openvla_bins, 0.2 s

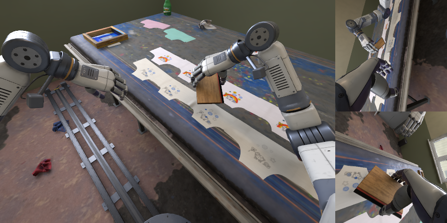R 159 -112 561, 5 38 93, -100 3 4, 94, tips 15 -9 123, 21 99 125, 4 99 125, -13 99 121, -27 94 107. L -189 -51 480, 0 31 95, -100 1 -1, 50, tips 15 -14 124, 21 -79 125, 4 -79 126, -13 -80 122, -27 -82 110. Base. Head 0 49. Camera 459, 0 -66 -75

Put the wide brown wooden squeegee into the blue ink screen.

128 128 128 128 128 128 210 128 128 128 128 128 128 128 128 128 128 128 128 128 128 128 128 128 128 128 128 128 134 128 128 128 128 128 128 128 128 128 128 128 128 128 128 128 129 129 128 128 128
